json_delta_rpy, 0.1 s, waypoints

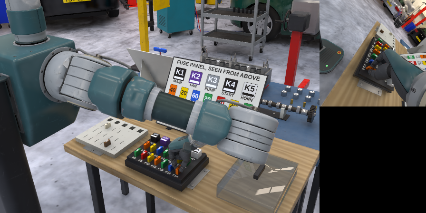R 365 -191 915, 1 2 -100, 3 100 2, 0, tips 15 39 124, 17 57 126, 7 45 63, -10 43 56, -21 42 51. Base. Camera -364 -674 1610, 70 53 -47, 59 -81 -4

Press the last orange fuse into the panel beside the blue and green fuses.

{"arm": {"position": {"x": 0.1, "y": -0.7, "z": 2.3}, "rotation": {"roll": -0.3, "pitch": 0.1, "yaw": 0.1}, "thumb": {"thumb_x": 0.1, "thumb_y": -2.4, "thumb_z": -0.3}, "index": {"index_x": -1.2, "index_y": 1.0, "index_z": 0.0}, "middle": {"middle_x": 0.0, "middle_y": 0.0, "middle_z": -0.2}, "ring": {"ring_x": -0.2, "ring_y": 0.2, "ring_z": 0.5}, "little": {"little_x": 0.4, "little_y": 0.0, "little_z": 0.2}}, "base": {"forward": -0.3, "left": 0.1, "turn_left": 0.0}}
